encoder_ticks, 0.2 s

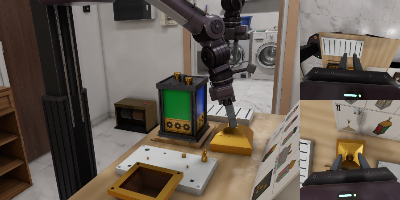R joints 69 -7 -126 34 -41 3 -50, 603 -8 61, 25 6 -97, 25 -97 0, 49. L joints 96 39 -126 81 -59 9 43, 534 277 207, 0 0 -100, 100 0 0, 18. Torso joints 945. Base. Camera 758 -798 376, -47 83 -29, 88 47 -6
2828,1966,609,2438,1584,2083,1479,49,3140,2496,620,2975,1375,2147,2537,18,945,0,0,2048

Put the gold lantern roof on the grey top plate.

2825,1963,608,2433,1584,2084,1478,9,3140,2496,620,2975,1375,2147,2537,18,945,0,0,2048
